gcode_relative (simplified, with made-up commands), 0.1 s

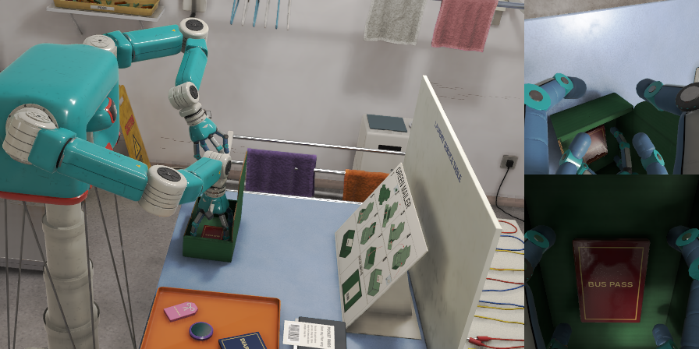R 434 -16 33, 0 -1 -100, -69 72 -1, 116, tips 0 -64 123, 64 0 123, 0 65 123, -64 0 123. L 416 185 164, 50 -4 -86, 69 63 37, 58, tips 0 36 123, 36 0 123, 0 -36 123, -36 0 123. Base. Camera 574 -1538 1087, -1 87 -49, 99 6 9

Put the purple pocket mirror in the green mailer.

T1 G91 G1 X-1.2 Y-9.7 Z15.6 A0.0 B0.0 C-0.5 S99.5
T1 M100 (thumb) 0.0 4.8 -0.1
T1 M100 (index) -8.0 0.0 0.0
T1 M100 (middle) 0.0 -8.5 0.1
T1 M100 (ring) 8.1 0.0 0.0
T2 G91 G1 X0.0 Y0.0 Z0.0 A0.0 B0.0 C0.0 S58.0
